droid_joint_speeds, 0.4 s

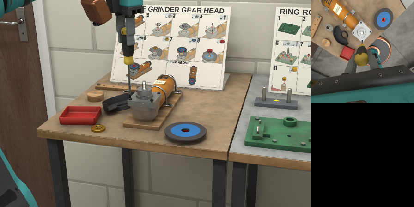R joints 37 -22 104 0 98 -166, 349 -214 257, 0 -1 -100, -77 -64 0, 31. Camera -780 -347 532, 92 5 -38, 4 -100 -3

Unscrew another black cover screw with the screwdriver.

[0.01, 0.00, -0.02, 0.02, 0.01, 1.71, 0.80]
